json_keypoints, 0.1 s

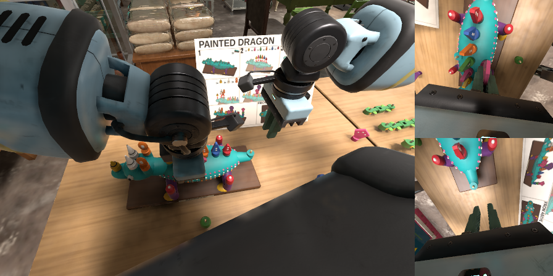R 381 -279 158, -1 -1 -100, 97 -24 0, 18. L 373 -63 144, 17 -5 -98, -96 24 -17, 5. Base. Camera 198 -29 474, 56 -24 -80, -39 -92 0
{"right": {"points": [381.9, -278.2, 278.2, 362.8, -274.7, 158.3, 399.4, -283.6, 158.1]}, "left": {"points": [353.0, -57.5, 262.1, 360.8, -60.0, 141.7, 385.0, -66.1, 146.1]}, "base": [0.0, 0.0, 0.000]}

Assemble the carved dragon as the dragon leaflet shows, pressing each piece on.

{"right": {"points": [382.2, -278.3, 278.5, 363.1, -274.8, 158.5, 399.7, -283.7, 158.4]}, "left": {"points": [354.0, -57.0, 262.3, 363.5, -60.7, 142.3, 382.6, -65.5, 145.6]}, "base": [0.0, 0.1, 0.000]}
